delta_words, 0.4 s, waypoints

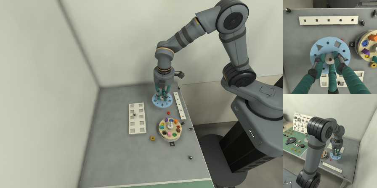R 71 602 504, -1 100 0, 71 1 -70, 28. Base. Camera 711, -7 74 67, 100 9 0

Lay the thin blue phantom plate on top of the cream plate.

R right 10 up 37 near 66 ccw 26 close 10 B500500500
